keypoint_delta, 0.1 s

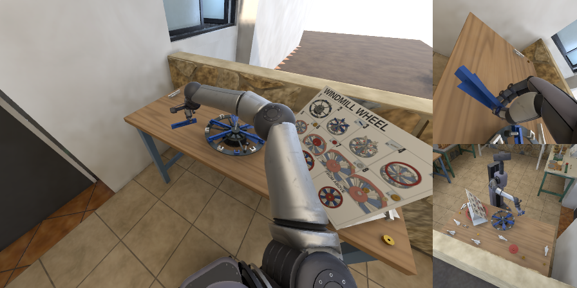R -124 409 559, 0 100 0, -37 0 93, 5, tips 13 30 104, 20 47 105, 6 48 105, -9 37 47. Base. Head -26 46. Camera 536, 0 72 70, 100 0 0

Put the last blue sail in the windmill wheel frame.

R540499491501500505498501492t502515495i498491496m499493497r500500500 B500500500 E500500
